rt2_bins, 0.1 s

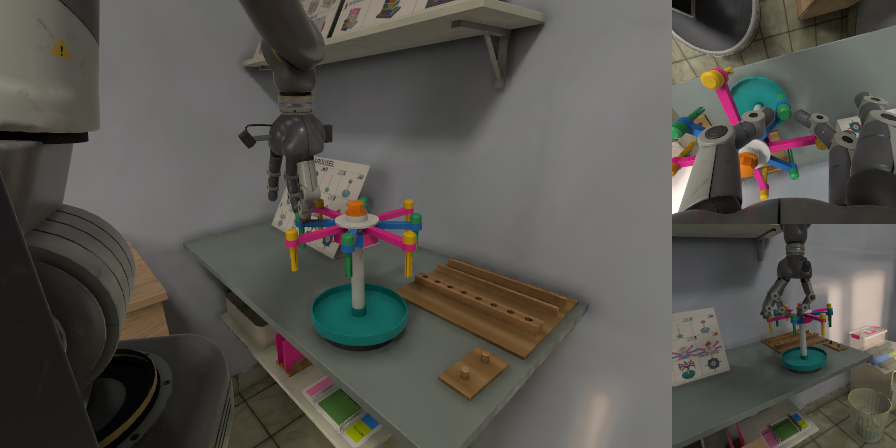R 471 -191 259, 9 3 -100, 95 30 10, 25, tips 0 -25 175, 30 99 174, 0 24 177, -30 99 174. Base. Camera -177 -198 444, 94 -9 -33, -11 -99 -4

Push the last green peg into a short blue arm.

0 125 130 138 128 128 128 203 128 128 128 128 131 126 128 128 128 128 131 126 128 128 128
